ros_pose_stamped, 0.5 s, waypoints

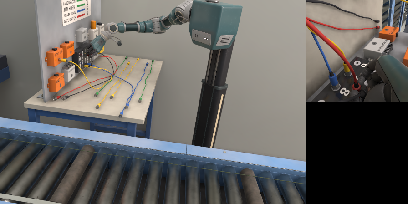R 456 -575 976, 47 -56 -68, 58 78 -24, 1, tips 21 37 106, 18 61 108, 7 45 62, -10 42 56, -22 42 51. Base. Camera 1139 988 1486, -56 -71 -43, -81 58 9
pose: {position: {x: 0.4565, y: -0.5753, z: 0.9757}, orientation: {x: 0.243, y: 0.883, z: -0.228, w: 0.329}}
gripper: {position: 0.0014}
thumb: {thumb_x: 0.0214, thumb_y: 0.0366, thumb_z: 0.1065}
index: {index_x: 0.0179, index_y: 0.0611, index_z: 0.1084}
middle: {middle_x: 0.0066, middle_y: 0.0448, middle_z: 0.0623}
ring: {ring_x: -0.0098, ring_y: 0.0422, ring_z: 0.0561}
little: {little_x: -0.0219, little_y: 0.0421, little_z: 0.0506}
base: {forward: 0.0000, left: 0.0000, turn_left: 0.000}

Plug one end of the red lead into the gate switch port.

pose: {position: {x: 0.4637, y: -0.5835, z: 0.9769}, orientation: {x: 0.244, y: 0.882, z: -0.230, w: 0.331}}
gripper: {position: 0.0000}
thumb: {thumb_x: 0.0228, thumb_y: 0.0651, thumb_z: 0.0818}
index: {index_x: 0.0264, index_y: 0.0287, index_z: 0.0827}
middle: {middle_x: 0.0065, middle_y: 0.0448, middle_z: 0.0622}
ring: {ring_x: -0.0099, ring_y: 0.0423, ring_z: 0.0560}
little: {little_x: -0.0216, little_y: 0.0421, little_z: 0.0505}
base: {forward: 0.0001, left: -0.0001, turn_left: 0.000}
